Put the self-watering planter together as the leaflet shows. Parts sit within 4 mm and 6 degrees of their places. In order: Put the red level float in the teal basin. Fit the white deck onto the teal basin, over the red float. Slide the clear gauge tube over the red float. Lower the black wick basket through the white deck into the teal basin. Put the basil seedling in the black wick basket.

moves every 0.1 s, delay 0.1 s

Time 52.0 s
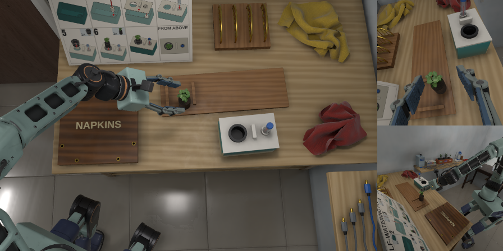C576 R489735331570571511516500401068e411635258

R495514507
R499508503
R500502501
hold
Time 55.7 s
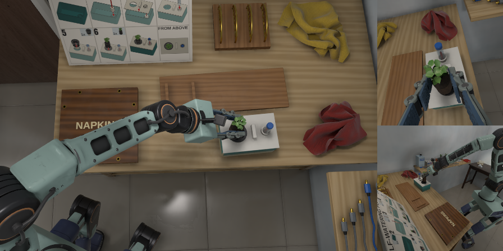C576 R534732308570571511516500401036e429634253

R501501500e500501502
Re499500501
hold
R499501500
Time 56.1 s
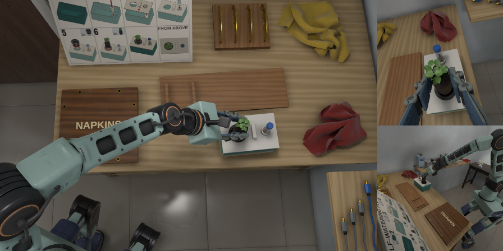C576 R536733307570571511515500401036e430635254

R499503501
R499505501
R500505501
R500504501
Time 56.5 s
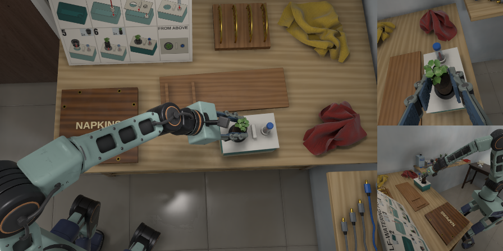C576 R536735308570571511515500401036e430636255

R500503500
R500503500
R500504500
R500505500
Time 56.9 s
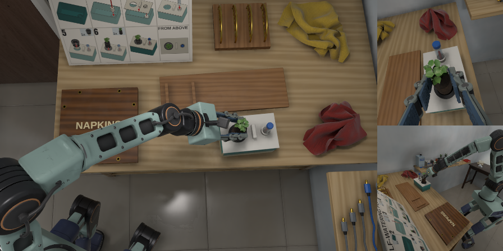C576 R536736308570570511516500401036e430636256

R500505500
R500505500
R500506500
R500506500
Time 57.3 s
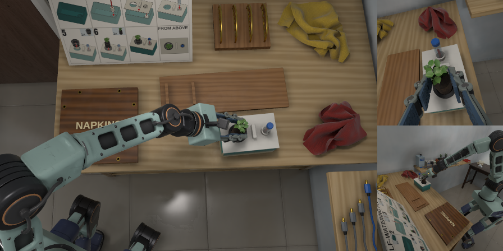C576 R536739308570570511515500401036e430637257

R500505500
R500505500
R500506500
R500506500
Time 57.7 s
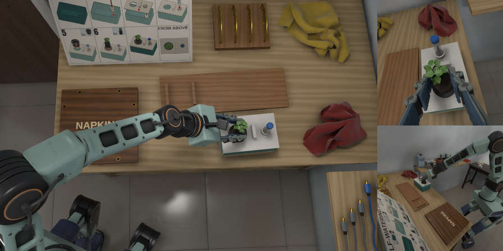C576 R536741308570570511515500401036e430638259

R500505500
R499505500
R499506500
R500506500
